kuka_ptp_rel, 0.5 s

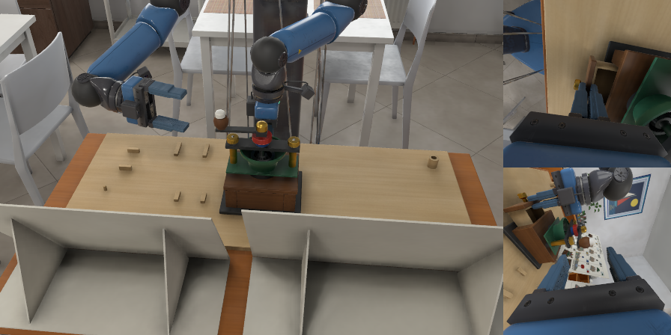R joints 26 11 66 86 -101 -14, 500 -181 209, 26 97 -2, 0 2 100, 71. L joints -32 8 86 1 -94 -59, 420 -3 82, -1 -1 -100, 100 -2 -1, 8. Torso joints 830. Base. Camera 1393 53 787, -78 -7 -63, -9 100 0

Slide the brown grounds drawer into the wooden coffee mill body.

L: PTP_REL {A1 1.02, A2 2.08, A3 -3.07, A4 0.08, A5 0.82, A6 -0.98}
L: GRIP(20.2)
